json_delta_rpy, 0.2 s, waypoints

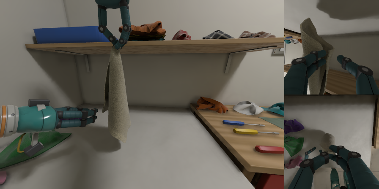R 521 96 1147, 19 -1 -98, -1 -100 1, 0, tips 0 -3 143, 12 3 147, -12 1 146. L 474 196 933, 83 -47 -32, 49 87 0, 26, tips 0 22 145, 12 -21 147, -12 -21 147. Base. Head 3 17. Camera 201 5 1084, 95 5 -30, 5 -100 0

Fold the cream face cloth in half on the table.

{"right": {"position": {"x": 0.1, "y": -0.1, "z": 0.2}, "rotation": {"roll": 0.0, "pitch": 0.0, "yaw": -0.1}, "thumb": {"thumb_x": 0.0, "thumb_y": 27.9, "thumb_z": -19.7}, "index": {"index_x": 0.0, "index_y": -26.0, "index_z": -16.4}, "middle": {"middle_x": 0.0, "middle_y": -25.2, "middle_z": -16.5}}, "left": {"position": {"x": 3.3, "y": -4.8, "z": -1.0}, "grip": 0.21, "thumb": {"thumb_x": 0.0, "thumb_y": 0.4, "thumb_z": 0.2}, "index": {"index_x": 0.0, "index_y": -0.4, "index_z": -0.3}, "middle": {"middle_x": 0.0, "middle_y": -0.3, "middle_z": 0.1}}, "head": {"pan": 0.1, "tilt": 0.1}}
